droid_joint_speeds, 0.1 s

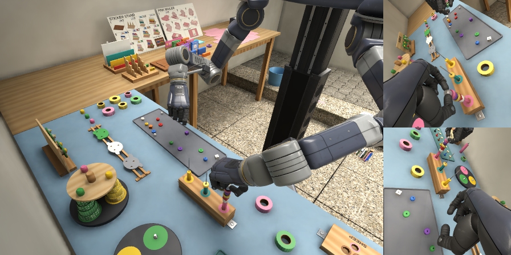R joints 50 31 -53 102 51 -87 -33, 472 -162 943, 2 2 -100, 62 78 3, 10, tips 17 29 106, 18 66 108, 7 43 74, -10 40 66, -22 39 59. L joints 32 73 -79 51 107 -75 -76, 583 145 943, 0 -3 -100, -4 100 -3, 2, tips 17 -34 106, 19 -57 108, 6 -45 63, -10 -43 56, -22 -42 51. Torso joints 630. Base. Camera 907 356 1444, -53 -58 -62, -74 67 0

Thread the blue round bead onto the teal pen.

[0.00, 0.00, 0.00, 0.01, 0.00, 0.00, 0.01, 0.89, 0.000, 0.000, 0.000, 0.000, 0.000, 0.000, 0.000, 0.000, 0.000, 0.000, 0.000, 0.000, 0.000, 0.000, 0.000, -0.77, 0.19, 0.13, -1.27, 0.08, -0.99, -1.54, 1.00, 0.000, 0.000, 0.000, 0.000, 0.000, 0.000, 0.000, 0.000, 0.000, 0.000, 0.000, 0.000, 0.000, 0.000, 0.000, 0.000, 0.000, 0.000, 0.00]
